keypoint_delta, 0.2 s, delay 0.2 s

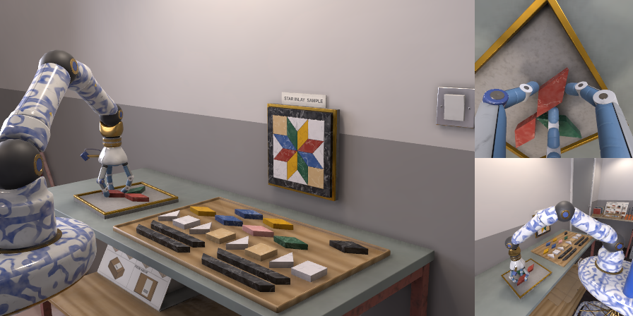R -414 462 1628, -3 100 -1, 49 3 87, 45, tips 0 -35 147, 25 14 146, -25 14 146. Base. Camera 491, -1 22 98, 100 2 0

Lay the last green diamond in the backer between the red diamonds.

R507466494495500493505500509t500499500i506504500m494504501 B500500500
